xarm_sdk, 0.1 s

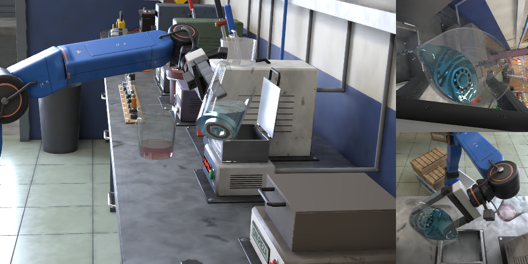R 780 -612 233, -39 -80 -46, -60 -16 79, 118. Camera -511 -1460 603, 78 56 -27, 59 -81 4
arm.set_servo_cartesian([779.9, -611.6, 233.0, 120.4, -24.2, -39.9])
arm.set_gripper_position(781)

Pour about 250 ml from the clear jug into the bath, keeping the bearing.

arm.set_servo_cartesian([780.3, -611.1, 235.8, 118.5, -23.1, -39.1])
arm.set_gripper_position(714)
